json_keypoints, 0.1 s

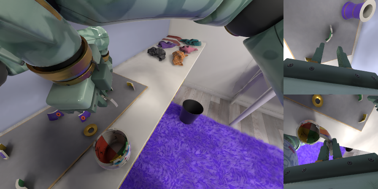R 375 72 273, 34 -4 -94, 94 -7 34, 11. L 665 144 159, 28 19 -94, 78 53 34, 36. Base. Camera 192 -9 459, 71 -8 -70, -11 -99 0
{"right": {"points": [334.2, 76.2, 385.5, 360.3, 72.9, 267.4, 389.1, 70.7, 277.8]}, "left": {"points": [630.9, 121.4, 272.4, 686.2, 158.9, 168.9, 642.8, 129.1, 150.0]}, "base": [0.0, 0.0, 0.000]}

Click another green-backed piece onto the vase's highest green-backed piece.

{"right": {"points": [333.9, 76.2, 364.4, 364.9, 72.9, 248.1, 383.7, 71.1, 254.9]}, "left": {"points": [633.7, 123.1, 263.1, 689.0, 160.7, 159.5, 645.5, 130.9, 140.7]}}
